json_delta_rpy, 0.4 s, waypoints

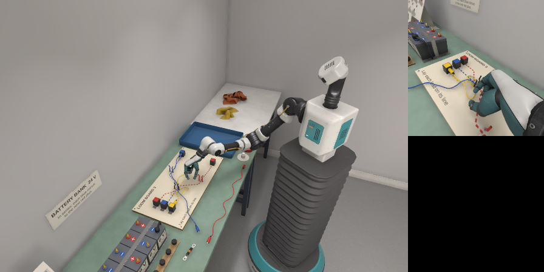R 568 -392 105, 24 36 -90, 83 -55 0, 10, tips 15 29 124, 15 65 125, 7 44 74, -10 40 66, -21 39 59. Base. Camera 1135 558 1200, -46 -67 -58, -82 58 -1

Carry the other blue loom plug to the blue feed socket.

{"arm": {"position": {"x": 2.0, "y": 0.7, "z": -1.3}, "rotation": {"roll": -0.1, "pitch": 0.1, "yaw": 0.0}, "thumb": {"thumb_x": 0.0, "thumb_y": 0.1, "thumb_z": 0.0}, "index": {"index_x": -0.9, "index_y": 0.7, "index_z": -0.1}, "middle": {"middle_x": 0.0, "middle_y": 0.1, "middle_z": 0.2}, "little": {"little_x": 0.2, "little_y": 0.0, "little_z": 0.1}}, "base": {"forward": 13.4, "left": 5.1, "turn_left": 10.4}}
